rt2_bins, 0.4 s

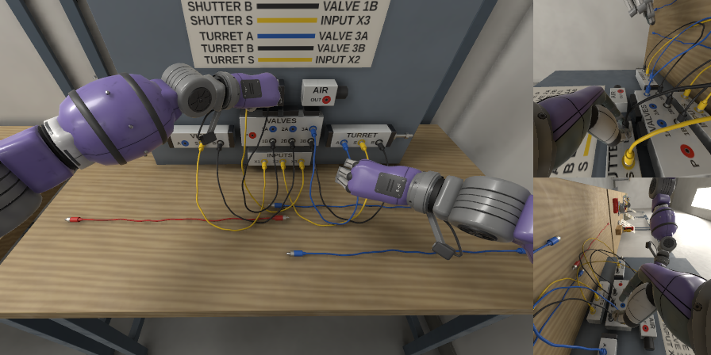R 521 -175 174, 83 6 -55, 6 98 19, 9, tips 15 30 124, 15 64 125, 6 43 74, -10 40 66. L 698 -1 253, 83 -12 -54, 1 98 -20, 2, tips 18 -36 124, 16 -61 126, 7 -45 63, -10 -43 56. Base. Head 0 45. Camera 164 0 526, 71 0 -70, 0 -100 0

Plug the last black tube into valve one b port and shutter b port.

0 120 95 124 125 132 89 232 128 128 128 128 128 128 128 128 128 128 128 128 98 131 143 130 129 139 231 127 132 128 128 123 128 128 129 132 128 129 131 128 128 128 128 128
